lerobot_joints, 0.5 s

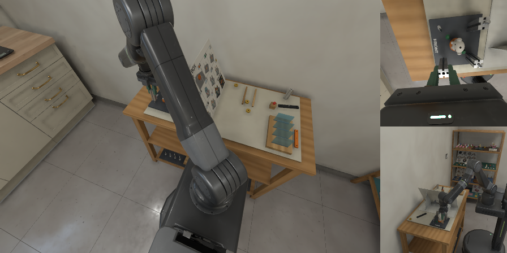R joints -57 52 71 0 56 58, 436 451 119, 0 0 -100, -2 -100 0, 22. Torso joints 498. Base. Camera -102 28 728, 53 20 -82, 35 -94 0
{"j1.pos": -56.6, "j2.pos": 51.9, "j3.pos": 71.4, "j4.pos": 0.0, "j5.pos": 56.4, "j6.pos": 57.9, "grip.pos": 20, "t1.pos": 498.3, "forward.pos": 0.0, "left.pos": 0.0, "turn_left.pos": 0.0}

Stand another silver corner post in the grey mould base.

{"j1.pos": -56.6, "j2.pos": 54.9, "j3.pos": 72.0, "j4.pos": 0.0, "j5.pos": 52.8, "j6.pos": 57.9, "grip.pos": 34, "t1.pos": 498.3, "forward.pos": 0.0, "left.pos": 0.0, "turn_left.pos": 0.0}
